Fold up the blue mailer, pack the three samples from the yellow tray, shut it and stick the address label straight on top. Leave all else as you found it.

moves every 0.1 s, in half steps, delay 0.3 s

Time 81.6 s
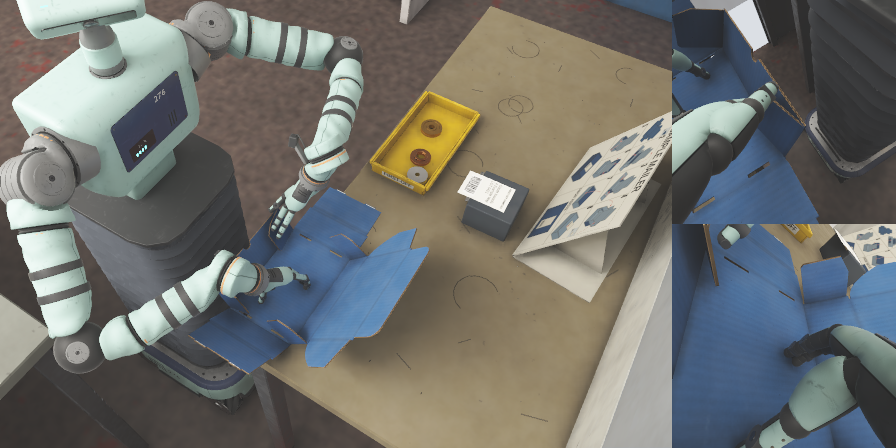C556 R474790402503600501591496541080t513489603i518589604m504590605e390751353 L480773452491585551549459577024t547413563i523381584m504371586e507725518

L536458522473486509500i499500499e489498565
L522468551473484509500
L515486576475480510500i499500500
L506498585475478510500i500497496
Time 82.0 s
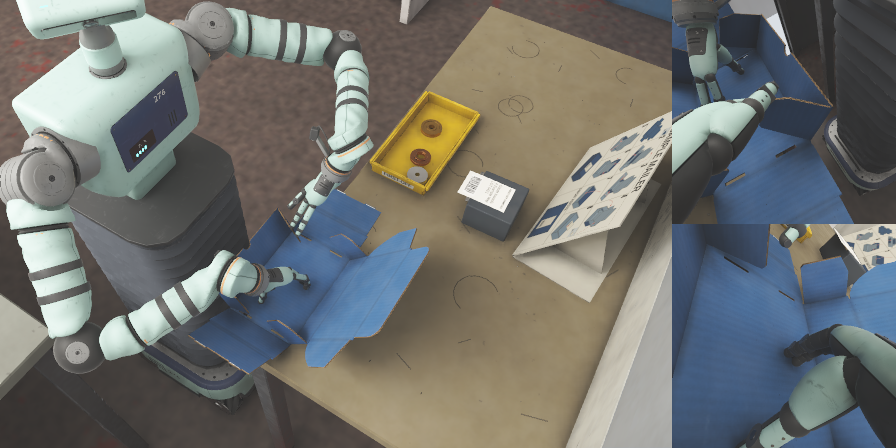C556 R474790402503600501591496541080t513489603i518589604m504590605e390751353 L491769451483591539545472585024t547413563i523382584m504372586e506725523

L500510585473478507500
L487528579476478506500
L474546574476478506500
L466554572476478504500
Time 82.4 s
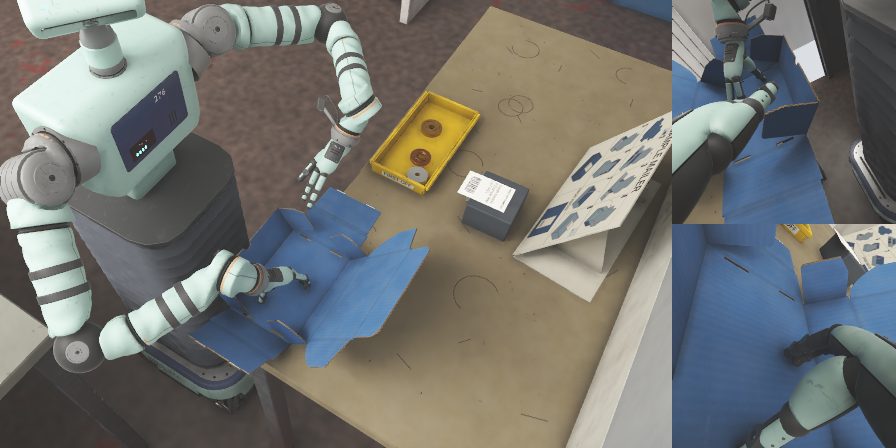C556 R474790402503600501591496541080t513489603i518589604m503590605e390751353 L493766466473595516532494595023t547413563i522383586m504372586e498724547

L463556569476476504500
L465562563477476502500e398522566
L467570555477478500500e392544550
L471582532478478498500e400566525
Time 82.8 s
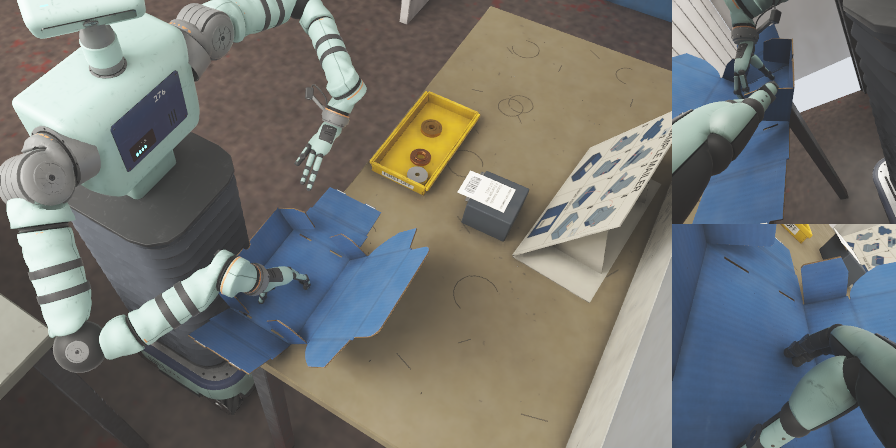C556 R474790402503600501591496541080t512489603i518589604m503590605e390751353 L487776482469595492515513598023t547413563i522382585m504372586e480724570

Rt501502501 L477592508478480496500e411582501
Rm501500501 L478596496481482495500
Rt502502501 L482588491483484493500
L487554493491490495500
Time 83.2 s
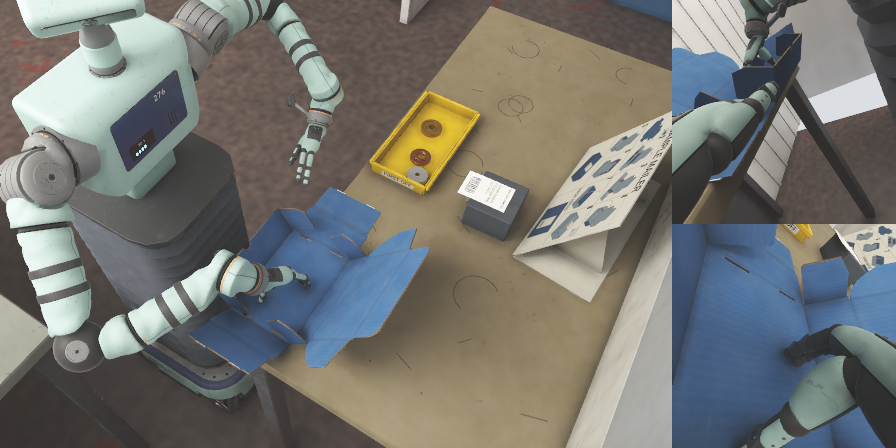C556 R474790402503600501591496541080t512490603i518589604m503590605e390751353 L481793490473591469498532595023t547413563i522382585m504372586e457733580

L497516497
Rm502500501
hold
L501498498
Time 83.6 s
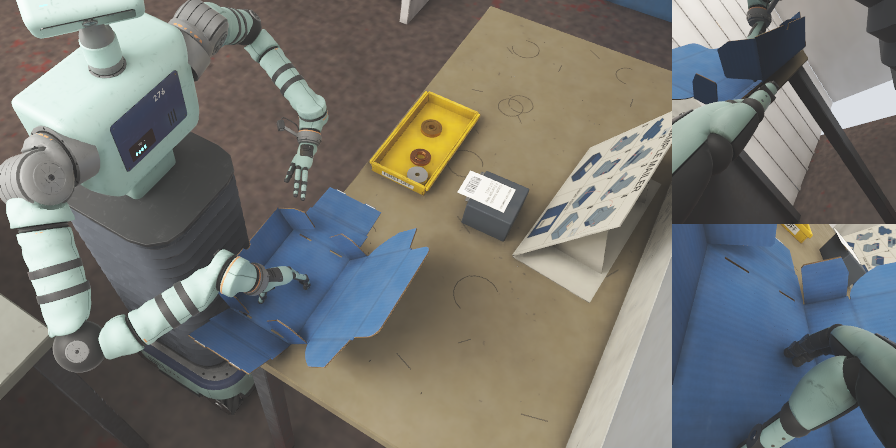C556 R474790402504600501591496541080t512490603i518589604m503590605e390751353 L477808489479588457490542590023t547413563i522382585m504372586e442749576

hold
Rt502502501
L502498499
hold
hold
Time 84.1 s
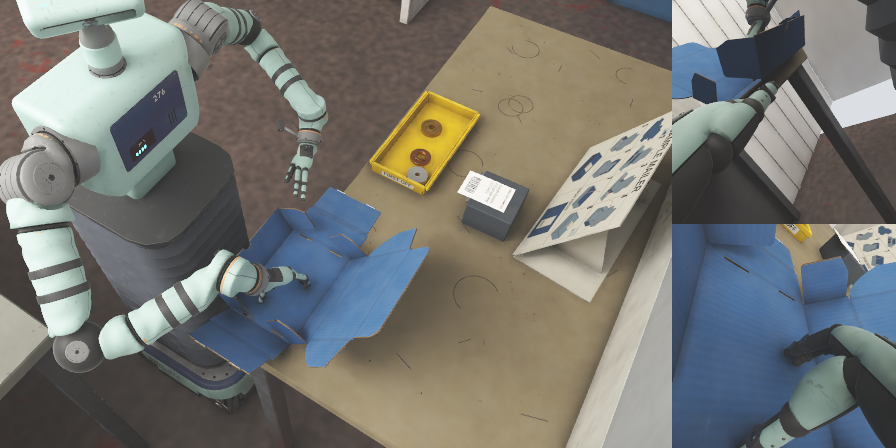C556 R474790402504600501591496541080t513489603i518589604m503590605e390751353 L477808489480588458490541591023t547413563i522382585m504372586e442749576

hold
L512500476498498499500
L523500452
L527500445499498498500
L526496449
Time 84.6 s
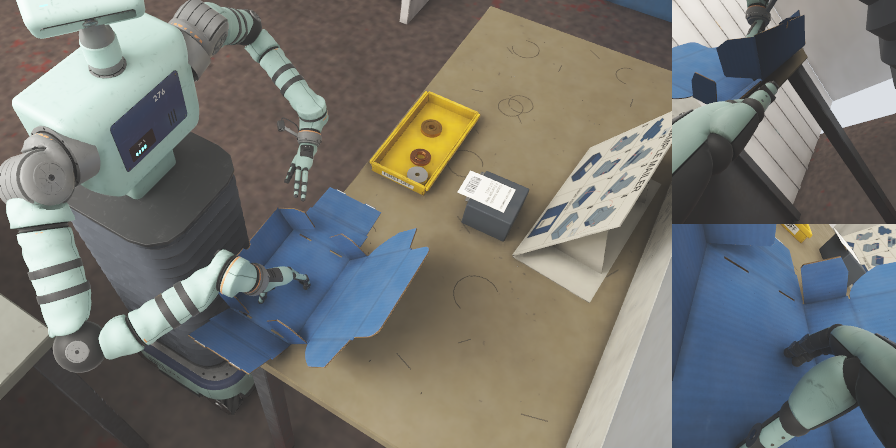C556 R474790402504600501591496541080t513490603i518589604m503590605e390751353 L478808489480588458491541591023t547413563i522382585m504372586e442749576

L520480456499500496500
L513462466498500493500
L511450474500504494500
L508444477501508496500m500499499
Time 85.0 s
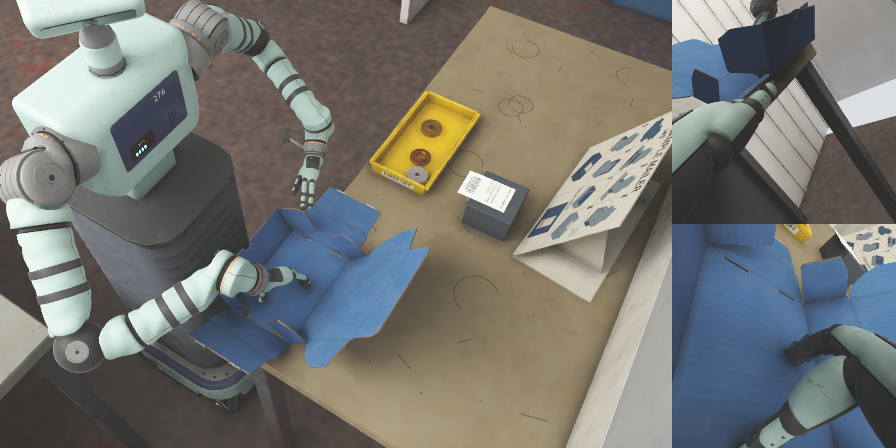C556 R474790402504600501591496541080t513489603i518589604m504590605e390751353 L483808478481588456490542590023t547413563i522382585m504372586e449754570

L505444472502512499500m500498498
L503448464504516501500i500496495m500497497
Rm501500500 L500456454504518501500i500495494
L494468453502516501500i501495494
